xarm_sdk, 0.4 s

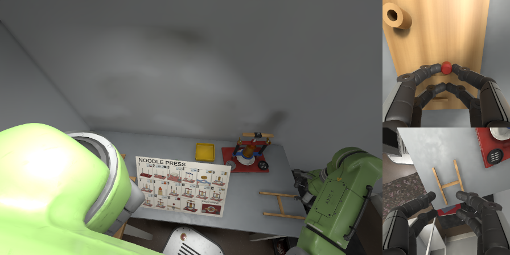R 459 -267 239, 0 0 -100, 100 9 0, 34, tips 18 -25 147, 18 25 147, -18 26 147, -18 -25 147. L 171 722 37, 0 0 -100, -94 -34 0, 15, tips 19 15 146, 18 -15 146, -18 -6 143, -18 6 143. Base. Head 28 50. Camera 100 39 854, 57 30 -77, 47 -88 0
right.set_servo_cartesian([458.9, -266.8, 238.9, -179.8, 0.1, 94.9])
right.set_gripper_position(230)
right.move_thumb(18.3, -25.3, 146.6)
right.move_index(18.4, 24.8, 146.8)
right.move_middle(-18.4, 25.7, 146.6)
right.move_ring(-18.4, -25.2, 146.8)
left.set_servo_cartesian([170.9, 722.0, 36.8, -179.9, -0.2, -70.4])
left.set_gripper_position(98)
left.move_thumb(18.7, 15.3, 146.3)
left.move_index(18.4, -15.3, 146.0)
left.move_middle(-18.4, -6.3, 142.8)
left.move_ring(-18.4, 5.9, 142.7)
base.move(0.0, 0.0, 0.0)
head.move(27.9, 50.2)

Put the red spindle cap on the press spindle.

right.set_servo_cartesian([458.9, -267.3, 238.8, -179.8, 0.1, 94.9])
right.set_gripper_position(229)
right.move_thumb(18.3, -24.7, 146.6)
right.move_index(18.4, 24.7, 146.7)
right.move_middle(-18.4, 25.5, 146.6)
right.move_ring(-18.4, -25.1, 146.7)
left.set_servo_cartesian([196.2, 682.3, 102.1, -179.9, 0.0, -79.1])
left.set_gripper_position(0)
left.move_thumb(18.7, 3.4, 141.3)
left.move_index(18.4, 1.6, 139.1)
left.move_middle(-18.4, -0.5, 140.3)
left.move_ring(-18.4, 0.1, 140.1)
head.move(27.8, 50.1)
